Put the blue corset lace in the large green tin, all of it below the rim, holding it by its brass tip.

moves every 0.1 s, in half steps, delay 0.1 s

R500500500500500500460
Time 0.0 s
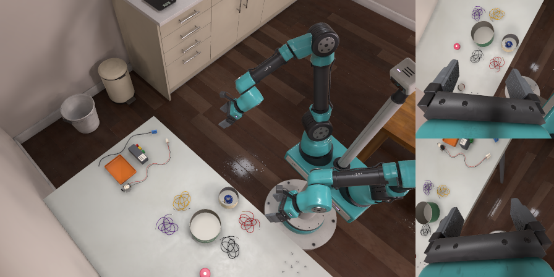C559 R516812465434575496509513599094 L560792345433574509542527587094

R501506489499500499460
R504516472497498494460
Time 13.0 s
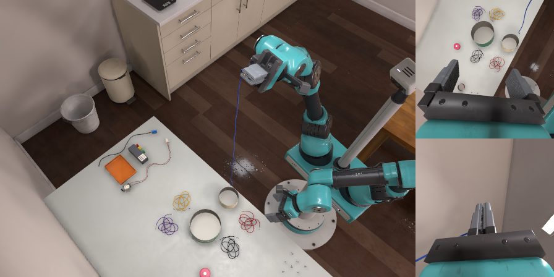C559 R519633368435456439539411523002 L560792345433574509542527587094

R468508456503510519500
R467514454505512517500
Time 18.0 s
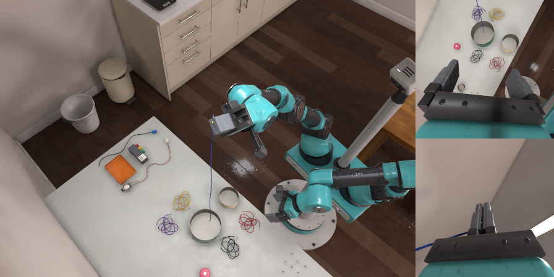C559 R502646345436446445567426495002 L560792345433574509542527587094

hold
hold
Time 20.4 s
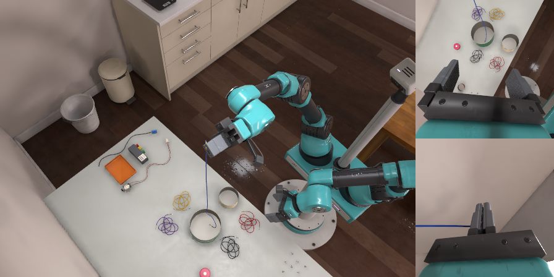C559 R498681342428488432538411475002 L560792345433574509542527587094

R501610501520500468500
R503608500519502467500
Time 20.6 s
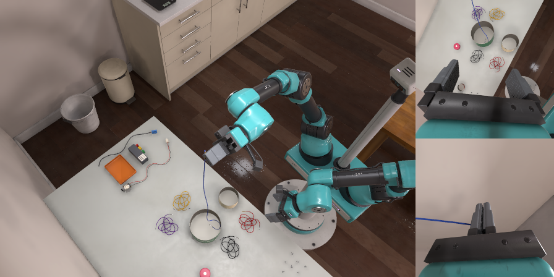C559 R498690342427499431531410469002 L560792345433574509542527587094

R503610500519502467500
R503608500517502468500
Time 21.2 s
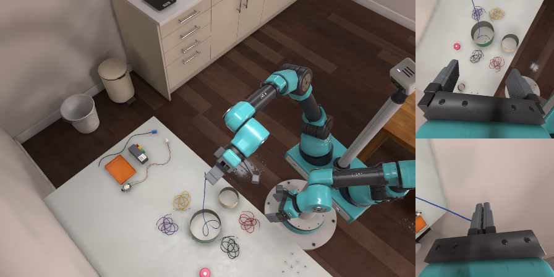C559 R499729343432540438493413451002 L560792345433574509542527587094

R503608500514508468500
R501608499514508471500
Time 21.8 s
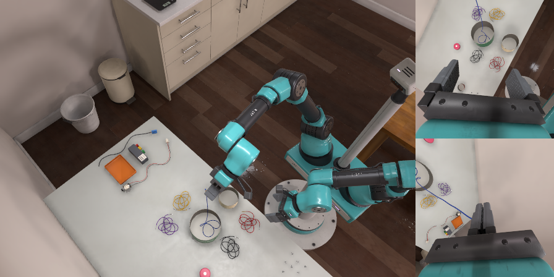C559 R499762343443566451464426443002 L560792345433574509542527587094

R500606500508510479500
R500606500507510481500
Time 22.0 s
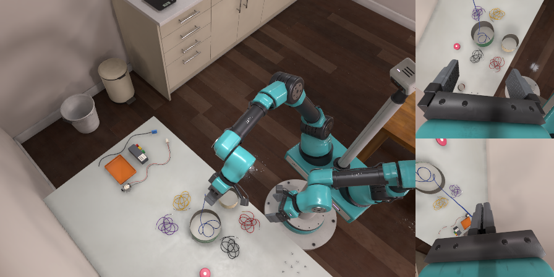C559 R499774343447572455456432441002 L560792345433574509542527587094

R500608500507508483500
R499606499506508486500
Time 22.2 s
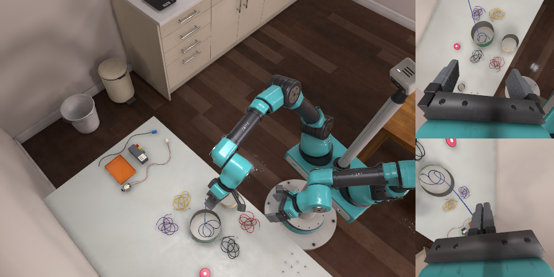C559 R499786343451577459449437442002 L560792345433574509542527587094

R499606499505508488500
R501606499505506488500
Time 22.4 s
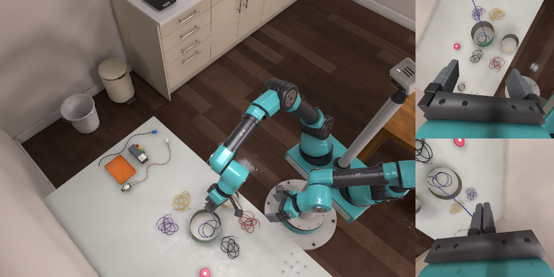C559 R499801342455581463443441442002 L560792345433574509542527587094

R500608500506506486500
R499610501506506486500
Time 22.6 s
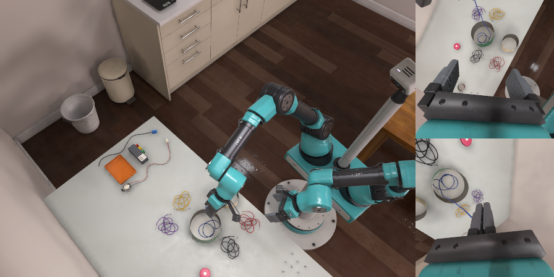C559 R499813342458584466439446442002 L560792345433574509542527587094

R499610501508504485500
R497610506509504483500
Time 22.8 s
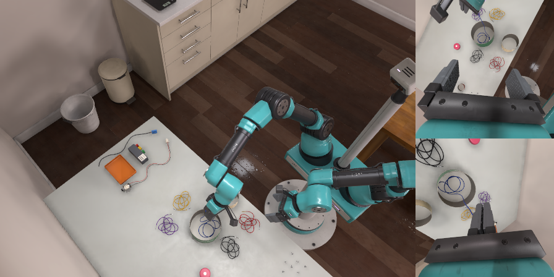C559 R499825343462587469435451442002 L560792345433574509542527587094

R495608507512504484500
R495608510514504482500
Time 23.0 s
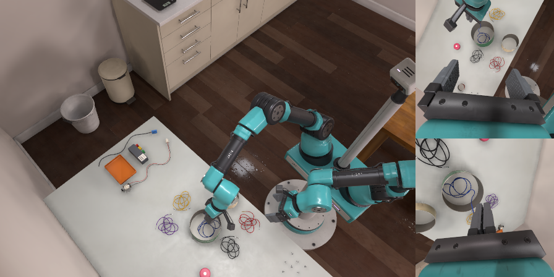C559 R498837343467591473431458441002 L560792345433574509542527587094

R494608511514504482500
R494604511514502482500
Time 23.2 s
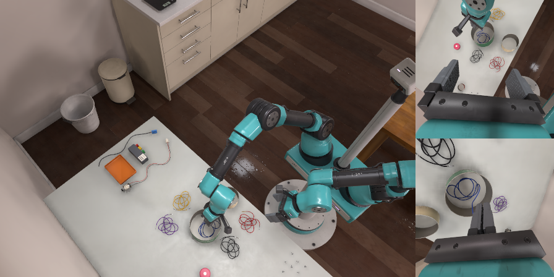C559 R498846344472593477428464440002 L560792345433574509542527587094

R497588508512500484500
R498574504511500488500
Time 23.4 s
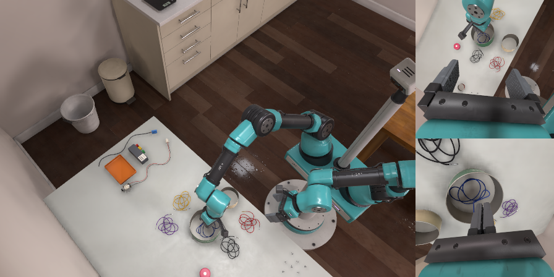C559 R497859345480596483425474439002 L560792345433574509542527587094

R500566503509500489500
R501562501508500490500
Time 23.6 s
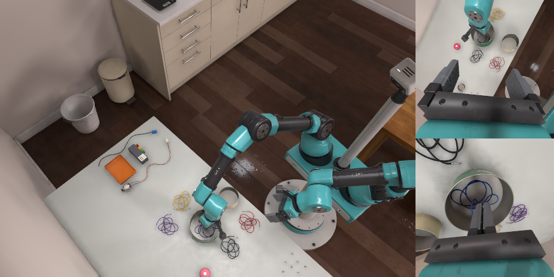C559 R497865346483598486425478438002 L560792345433574509542527587094

R501556501506500495500
R499546501
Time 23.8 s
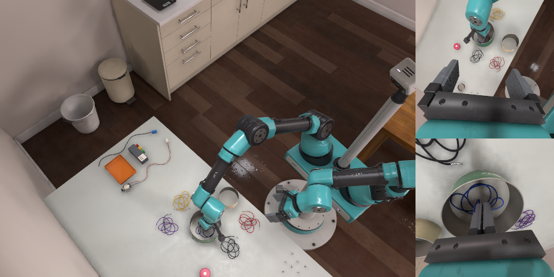C559 R497871346486598489424482438002 L560792345433574509542527587094

R499526501
hold
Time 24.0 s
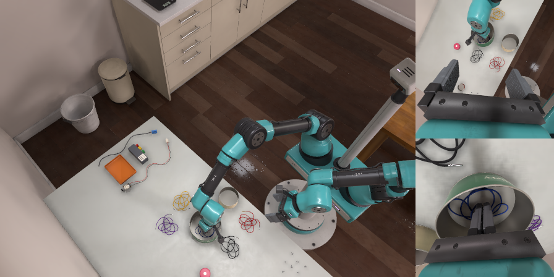C559 R497876346486599489424483437002 L560792345433574509542527587094

hold
hold
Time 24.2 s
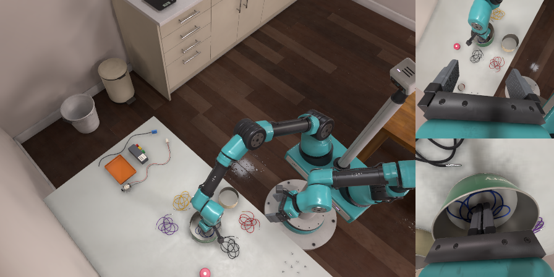C559 R497876346486598489424483437002 L560792345433574509542527587094

hold
R501500499500498500522
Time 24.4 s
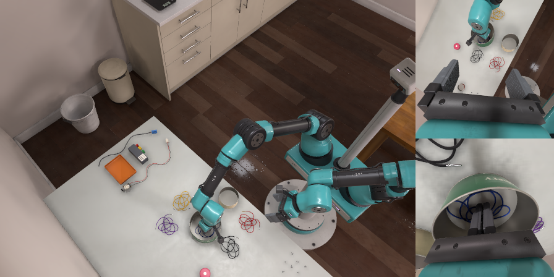C559 R497876346486598489424483437002 L560792345433574509542527587094

hold
R500500500
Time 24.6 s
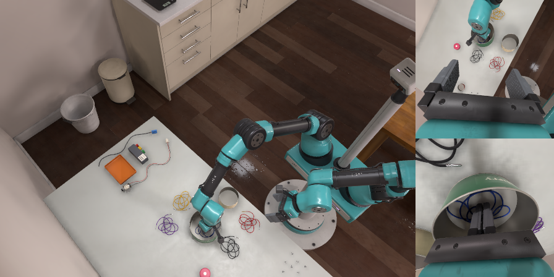C559 R497876346486598489425483437014 L560792345433574509542527587094

hold
hold
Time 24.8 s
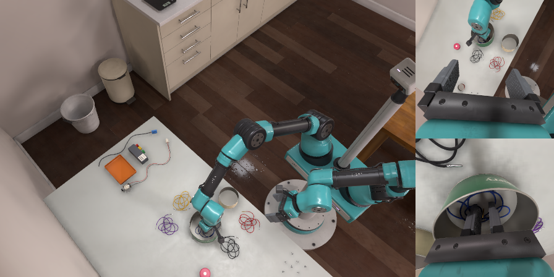C559 R497876346486598489425483437024 L560792345433574509542527587094

hold
R500492500
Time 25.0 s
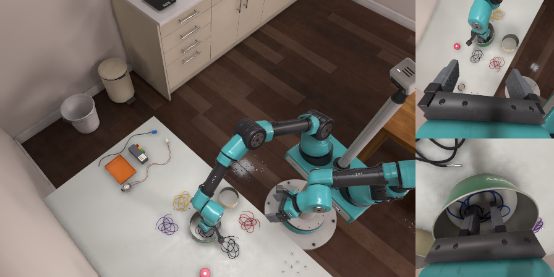C559 R497876346486598489425483437024 L560792345433574509542527587094

R500470500
R501446501
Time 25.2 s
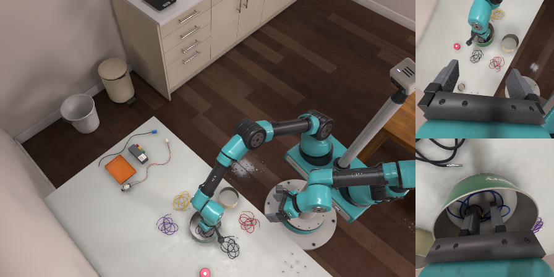C559 R497873346486598489425483437024 L560792345433574509542527587094

R503426503499500501500
R505416509494500505500
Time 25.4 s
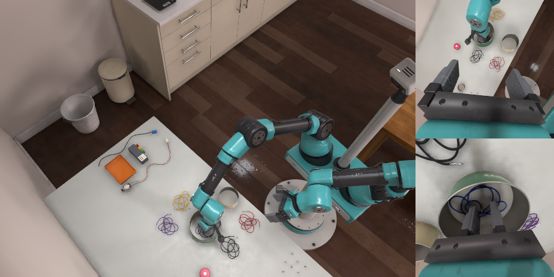C559 R497866346486598489425482437024 L560792345433574509542527587094

R510412518488500514500
R513416526485500519500
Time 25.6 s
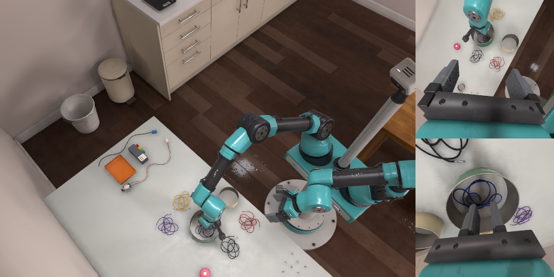C559 R498858348483598486425478438024 L560792345433574509542527587094

R515420529482500522500
R515428529482500522500
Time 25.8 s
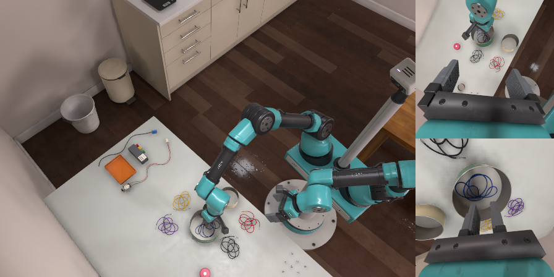C559 R500849351475595480427468439024 L560792345433574509542527587094

R514444525484500518500
R510460518489500512500
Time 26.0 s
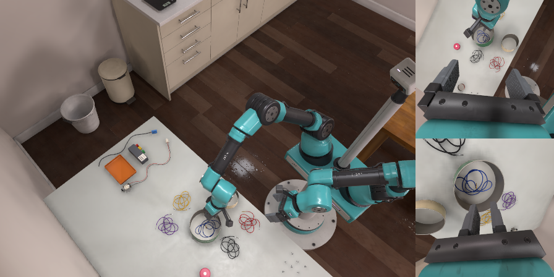C559 R501842354468591473430458442024 L560792345433574509542527587094

R504480507
hold
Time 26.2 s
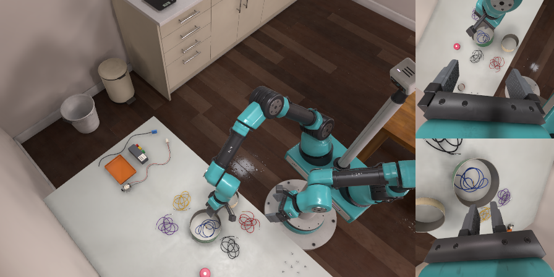C559 R502838355464588470432453443024 L560792345433574509542527587094

hold
R500500500
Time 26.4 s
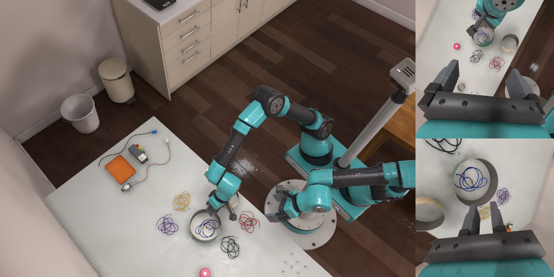C559 R502838355464589470432454443024 L560792345433574509542527587094

hold
hold
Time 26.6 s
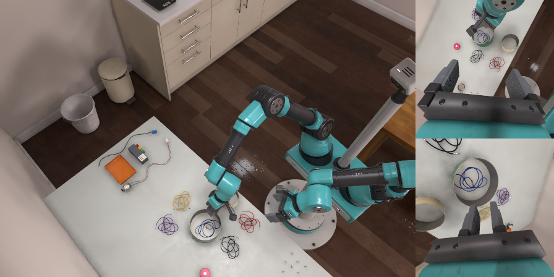C559 R502838355464589470432454443024 L560792345433574509542527587094

hold
hold
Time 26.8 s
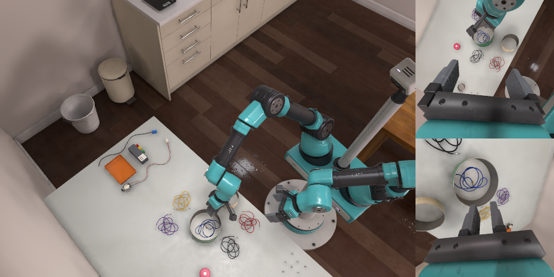C559 R502838355464589470432454443024 L560792345433574509542527587094

hold
hold
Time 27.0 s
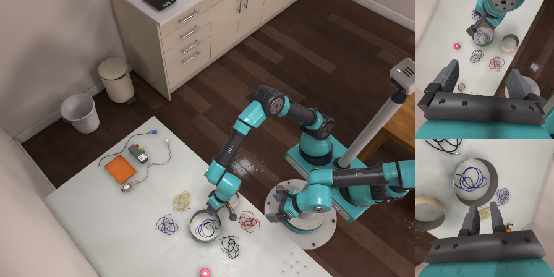C559 R502838355464589470432454443024 L560792345433574509542527587094

hold
hold
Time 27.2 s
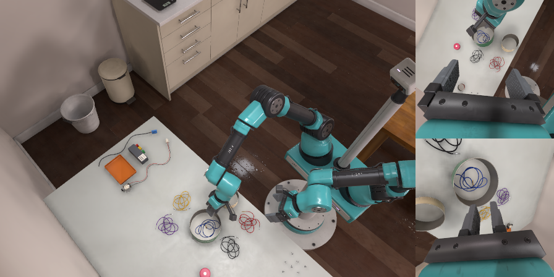C559 R502838355464589470432454443024 L560792345433574509542527587094

done
